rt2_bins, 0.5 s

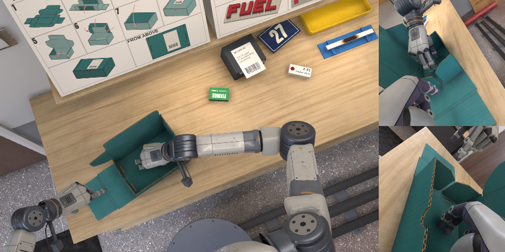R 466 -7 18, 18 -3 -98, 25 97 2, 52, tips 14 15 124, 24 85 125, 6 79 125, -10 40 66, -21 39 59. L 442 237 68, 1 -11 -99, -10 99 -11, 65, tips 17 5 125, 16 -106 124, 6 -43 74, -10 -40 65, -21 -38 59. Base. Camera 220 -26 1332, 22 -11 -97, -48 -87 -1

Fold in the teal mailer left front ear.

0 128 128 144 131 125 127 129 129 127 128 128 126 128 128 128 128 128 128 128 128 128 128 128 129 122 128 128 128 129 128 114 126 128 140 129 128 128 128 128 127 129 128 128 128 128 128 128
